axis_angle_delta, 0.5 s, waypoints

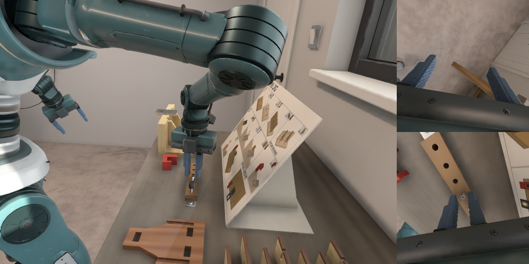R 319 -307 883, -1 -1 -100, 37 -93 0, 18. L 299 316 861, 49 9 -87, 83 -36 43, 88. Base. Camera -146 -682 1240, 73 57 -37, 63 -78 5

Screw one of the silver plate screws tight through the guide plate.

right position: 0.1 0.0 -0.7; rotation: 0.61 -0.78 -0.14 0.5; gripper: 0.0
left position: 0.0 0.0 0.0
